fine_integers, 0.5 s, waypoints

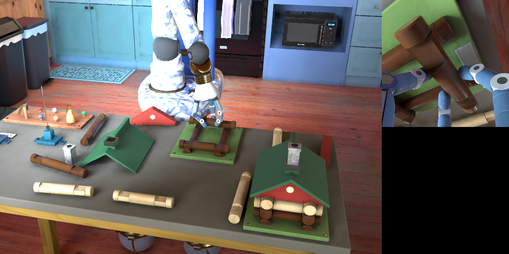R 327 231 51, 7 22 -97, -49 86 16, 36, tips 0 -26 145, 24 14 146, -22 11 145. Base. Camera 1694 444 710, -88 -19 -44, -21 98 0
32715,23123,5099,-7511,29134,2928,3623,0,-2624,14526,2409,1404,14624,-2151,1113,14502,0,0,0

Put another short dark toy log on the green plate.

32694,23088,3187,-7460,29150,2964,3643,0,-2725,14526,2428,1486,14628,-2244,1131,14502,-15,15,0
